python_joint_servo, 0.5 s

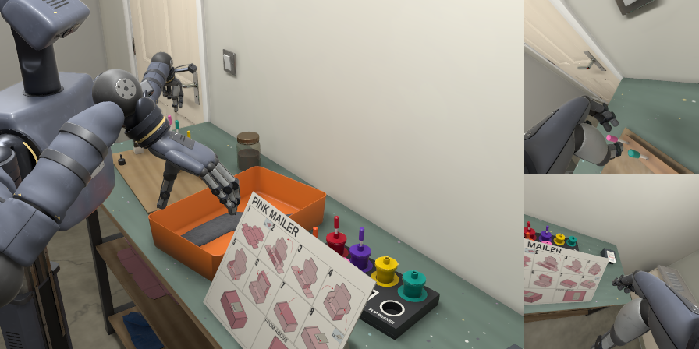R joints 89 54 -50 122 -99 100 -132, 459 -200 1321, 0 0 -100, 97 26 0, 96, tips 15 -12 123, 21 106 124, 4 106 125, -13 107 122, -28 104 102. L joints -28 53 109 54 10 -74 6, -66 901 1066, 1 0 -100, 21 -98 0, 24, tips 15 -27 125, 24 -67 125, 6 -66 125, -10 -41 66, -21 -39 60. Torso joints 832. Base. Camera 792 -974 1783, -24 86 -44, 96 26 -2
right.servo_j([1.556, 0.948, -0.874, 2.131, -1.725, 1.744, -2.312])
right.gripper.move(0.096)
right.move_thumb(0.015, -0.012, 0.123)
right.move_index(0.021, 0.106, 0.124)
right.move_middle(0.004, 0.106, 0.125)
right.move_ring(-0.013, 0.107, 0.122)
right.move_little(-0.028, 0.104, 0.102)
left.servo_j([-0.482, 0.928, 1.895, 0.936, 0.174, -1.283, 0.098])
left.gripper.move(0.024)
left.move_thumb(0.015, -0.027, 0.125)
left.move_index(0.024, -0.067, 0.125)
left.move_middle(0.006, -0.066, 0.125)
left.move_ring(-0.010, -0.041, 0.066)
left.move_little(-0.021, -0.039, 0.060)
torso.move(0.832)
base.move(0.000, 0.000, 0.000)

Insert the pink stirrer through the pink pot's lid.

left.servo_j([-0.581, 0.993, 2.008, 0.705, 0.142, -1.145, 0.105])
left.move_thumb(0.015, -0.028, 0.125)
left.move_index(0.024, -0.067, 0.126)
left.move_ring(-0.010, -0.041, 0.065)
